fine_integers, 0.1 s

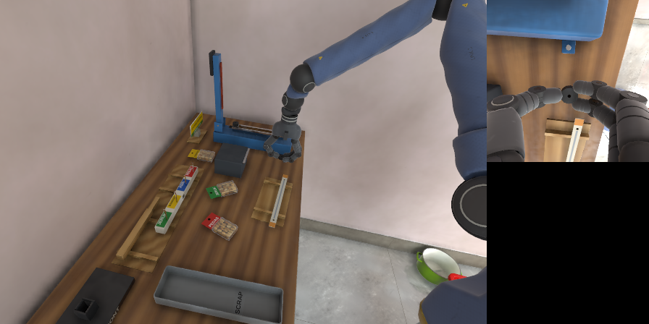R 331 -795 40, 1 1 -100, -92 39 -1, 15, tips 0 -20 158, 15 17 160, -15 17 160. Base. Camera 683 -1 679, -19 -76 -62, -98 18 7
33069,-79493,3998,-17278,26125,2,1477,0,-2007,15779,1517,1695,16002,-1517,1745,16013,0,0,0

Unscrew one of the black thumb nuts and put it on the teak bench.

33000,-79419,2233,-17299,26156,-102,22,0,-1491,15488,1517,1143,15772,-1517,1249,15773,-6,4,2
